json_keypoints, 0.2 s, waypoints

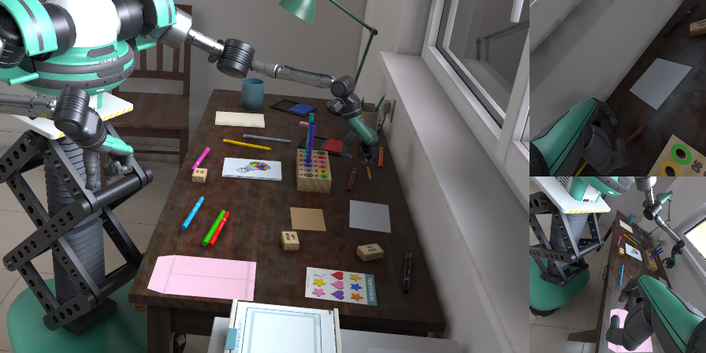R 349 -259 199, 0 -1 -100, -17 99 -1, 14, tips 18 26 107, 17 67 108, 7 43 74, -10 40 66, -22 39 59. L 616 449 71, -14 -5 -99, -98 -11 15, 13, tips 17 -27 107, 17 -67 108, 6 -43 74, -10 -40 66, -21 -40 59. Base. Camera 1144 -1043 780, -43 79 -44, 86 51 8
{"right": {"points": [349.1, -257.6, 318.7, 352.1, -275.5, 198.9, 346.3, -241.6, 198.6], "thumb": [17.6, 26.0, 106.8], "index": [17.2, 67.3, 107.9], "middle": [6.6, 43.5, 74.3], "ring": [-10.1, 40.4, 65.7], "little": [-21.8, 38.8, 59.1]}, "left": {"points": [632.9, 455.7, 189.7, 599.6, 447.4, 73.5, 632.4, 451.2, 68.6], "thumb": [17.0, -26.8, 106.8], "index": [17.4, -67.1, 108.1], "middle": [6.1, -43.3, 73.9], "ring": [-9.8, -40.4, 65.8], "little": [-21.5, -39.5, 59.3]}, "base": [0.0, 0.0, 0.000]}

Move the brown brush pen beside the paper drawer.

{"right": {"points": [348.9, -257.8, 318.7, 351.9, -275.8, 198.9, 346.1, -241.9, 198.6], "thumb": [17.6, 26.1, 106.8], "index": [17.1, 66.8, 107.8], "middle": [6.6, 43.5, 73.7], "ring": [-10.2, 40.5, 65.4], "little": [-21.2, 39.0, 58.9]}, "left": {"points": [621.0, 471.9, 173.0, 587.2, 463.2, 57.0, 618.9, 471.5, 51.9], "thumb": [16.9, -26.6, 106.8], "index": [17.4, -67.2, 108.0], "middle": [6.1, -43.3, 74.0], "ring": [-9.8, -40.4, 65.6], "little": [-21.3, -39.5, 59.0]}, "base": [-0.1, -0.1, 0.000]}
